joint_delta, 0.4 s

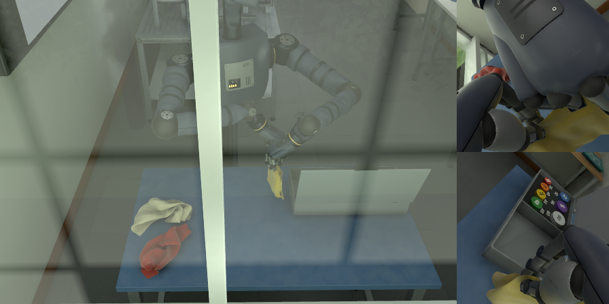R joints 84 30 -99 127 57 -53 39, 369 36 197, 0 0 -100, 39 92 0, 0, tips 14 37 125, 21 51 125, 8 51 126, -11 43 56, -22 42 51. L joints 71 27 -77 94 102 -71 -52, 455 -2 197, 0 0 -100, 39 92 0, 0, tips 15 -39 125, 21 -52 126, 7 -51 125, -10 -43 56, -22 -42 51. Torso joints 761. Base. Camera 1619 -660 1272, -74 30 -60, 39 92 -2

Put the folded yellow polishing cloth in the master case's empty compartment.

R488470500477487497509500t504533485i499486493m496486492r501500500l500500500 L490519503500503497478500t504467485i499518492m498514492r500500500l500500500 B500500500
